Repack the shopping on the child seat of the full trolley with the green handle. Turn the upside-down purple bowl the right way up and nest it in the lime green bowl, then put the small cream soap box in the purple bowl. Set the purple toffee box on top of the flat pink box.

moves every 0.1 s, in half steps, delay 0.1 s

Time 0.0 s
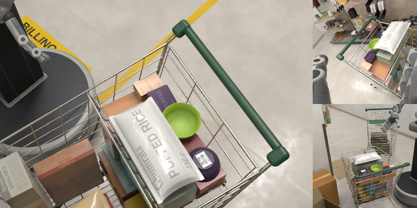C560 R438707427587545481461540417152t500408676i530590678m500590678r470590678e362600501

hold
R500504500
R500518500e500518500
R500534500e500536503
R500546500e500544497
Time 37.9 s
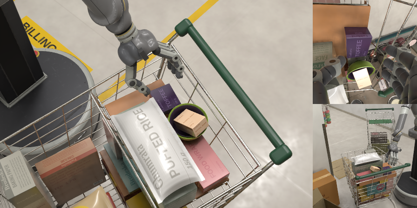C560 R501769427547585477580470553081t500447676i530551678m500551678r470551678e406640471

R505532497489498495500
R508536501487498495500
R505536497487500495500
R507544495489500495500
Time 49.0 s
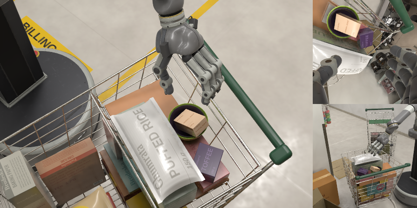C560 R520733396524583450582455465100t500437676i530560678m500560678r470560678e427650488

hold
hold
hold
hold
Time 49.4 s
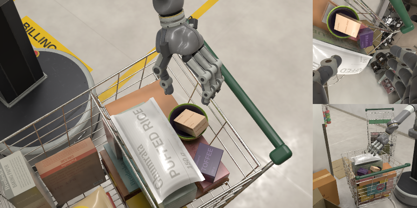C560 R520733396524583450582455465100t500437676i530560678m500560678r470560678e427650488

done
